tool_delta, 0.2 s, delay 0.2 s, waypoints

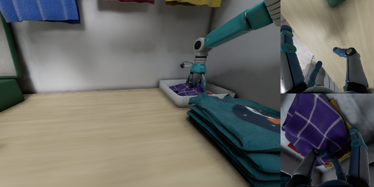R 322 177 568, 0 100 0, 99 0 14, 0, tips 0 -1 121, 75 0 122, 0 11 121, -75 0 122. L -437 64 107, 0 100 0, -43 0 90, 44, tips 0 29 123, 96 0 108, 0 -29 123, -93 0 111. Base. Head -25 22. Camera 1035, 0 37 93, 100 0 0

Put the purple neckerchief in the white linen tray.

R501508513500500499500t500523481i500500500m500468473 L500500500501500500499t500501500i500500500m500500500r497500497 B500500500
